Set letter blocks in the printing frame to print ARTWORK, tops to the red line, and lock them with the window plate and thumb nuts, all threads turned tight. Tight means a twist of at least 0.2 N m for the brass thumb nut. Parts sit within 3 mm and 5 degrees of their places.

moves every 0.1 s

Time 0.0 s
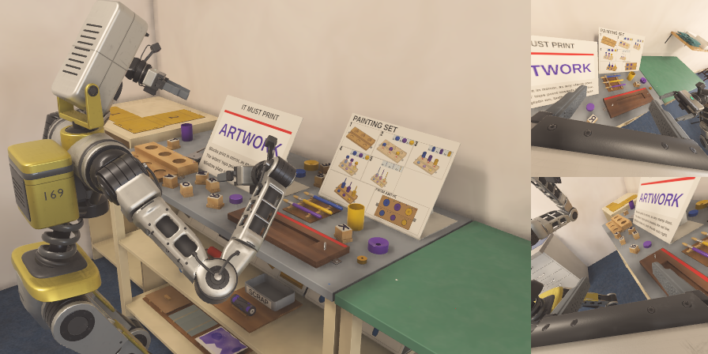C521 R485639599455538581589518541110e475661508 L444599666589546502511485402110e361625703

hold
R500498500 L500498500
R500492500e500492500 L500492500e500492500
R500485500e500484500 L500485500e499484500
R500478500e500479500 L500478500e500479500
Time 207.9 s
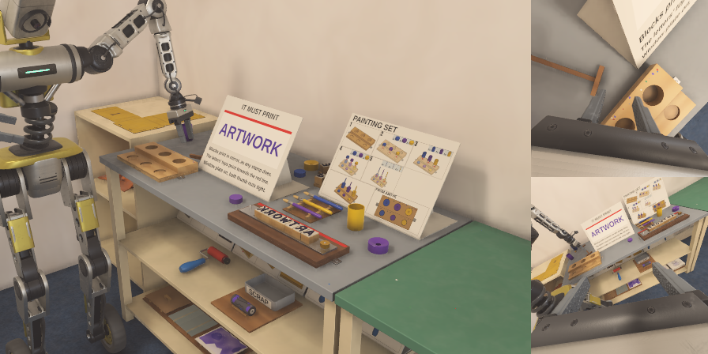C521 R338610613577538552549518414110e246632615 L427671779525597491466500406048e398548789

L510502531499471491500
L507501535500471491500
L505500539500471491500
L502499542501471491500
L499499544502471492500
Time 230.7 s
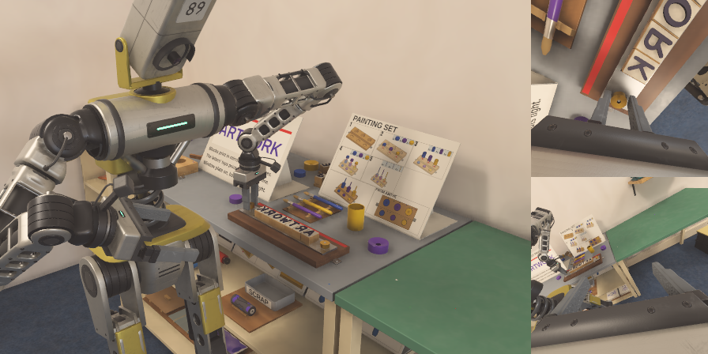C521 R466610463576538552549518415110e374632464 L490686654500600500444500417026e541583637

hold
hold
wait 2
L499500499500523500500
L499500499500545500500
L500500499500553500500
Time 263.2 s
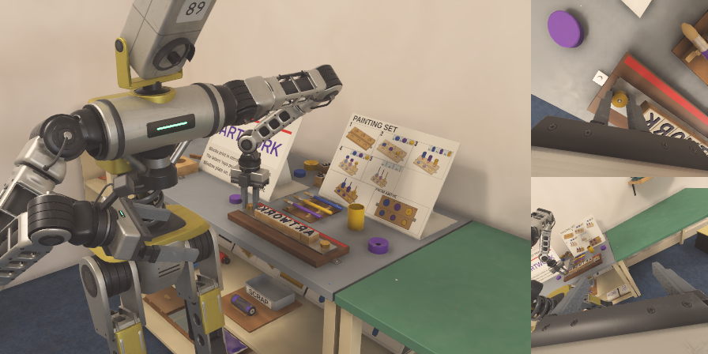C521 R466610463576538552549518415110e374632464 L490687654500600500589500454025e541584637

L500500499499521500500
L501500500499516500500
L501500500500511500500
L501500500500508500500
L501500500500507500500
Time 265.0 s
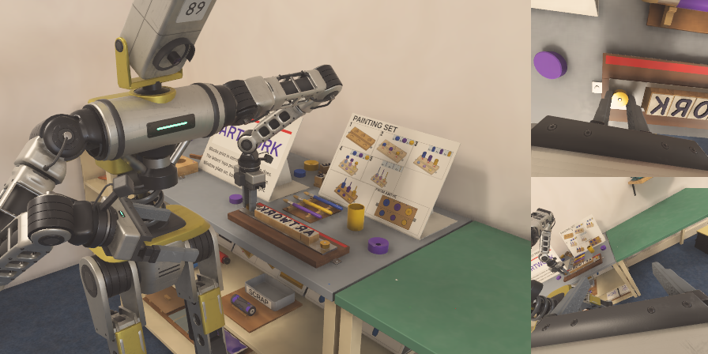C521 R466610463576538552549518415110e374632464 L489687654499600500555501416027e541585637

hold
L500500500
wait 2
L501491500500501499500
L502480500
L501466500
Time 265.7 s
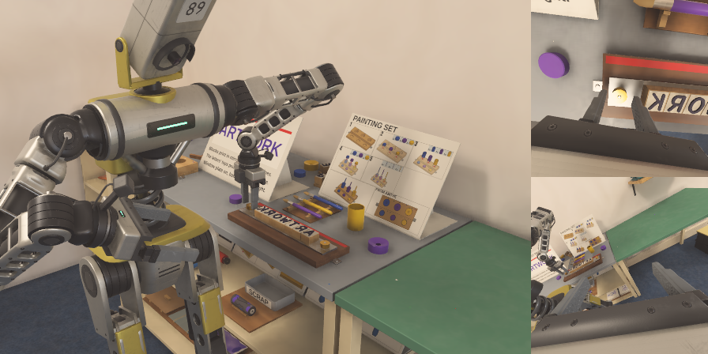C521 R466610463576538552549518415110e374632464 L489684654500600500554500416044e543583635

L501457499e509478483
L500452500
L500453500499500499500
L500462500e504482487
L500475500
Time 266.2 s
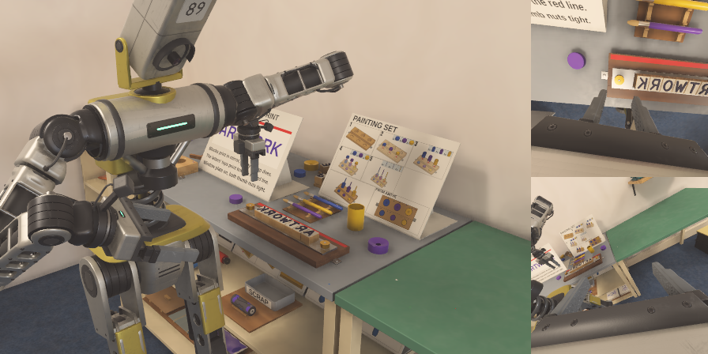C521 R466610463576538552549518415110e374632464 L490660654500600500554500416044e547572626

L500488500
hold
L500500500
hold
hold
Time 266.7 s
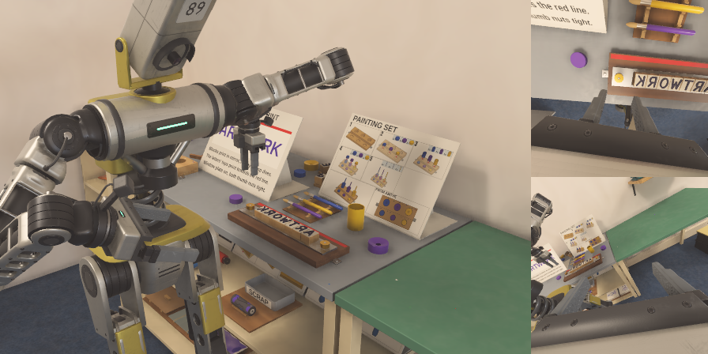C521 R466610463576538552549518415110e374632464 L489657654500600500554500416044e547570625

hold
hold
hold
hold
hold
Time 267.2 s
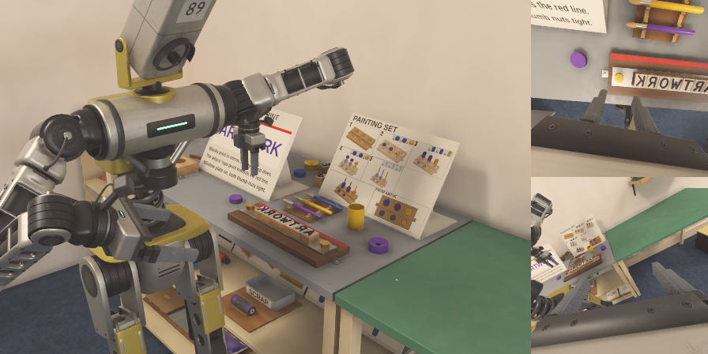C521 R466610463576538552549518415110e374632464 L489657654501600500554499416044e547570625

done
